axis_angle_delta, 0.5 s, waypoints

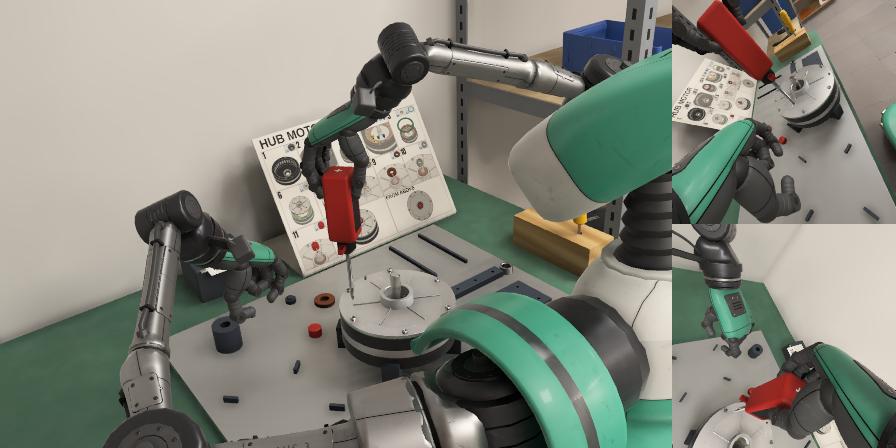R 485 87 334, 3 -4 -100, 83 56 1, 36, tips 13 21 124, 22 71 125, 4 72 125, -13 72 122, -28 83 110. L 485 236 191, -1 0 -100, -31 95 0, 16, tips 17 -25 106, 17 -69 108, 6 -44 74, -10 -40 66, -21 -39 60. Base. Camera -269 554 742, 76 -46 -46, -56 -83 -9

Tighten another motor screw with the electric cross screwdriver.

right position: -1.2 0.8 -1.1; rotation: -0.01 0.00 -1.00 4.6; gripper: 2.0; thumb: 0.2 4.3 -1.8; index: -0.1 -2.2 -0.8; middle: 0.0 -1.4 -0.5; ring: 0.1 -0.9 -0.2; little: 0.0 0.0 0.0
left position: 0.0 0.0 0.0; gripper: 1.6; thumb: 0.0 0.0 0.0; index: 0.0 0.0 0.0; middle: 0.0 0.0 0.0; ring: 0.0 0.0 0.0; little: 0.0 0.0 0.0
base: 0.0 0.0 0.0
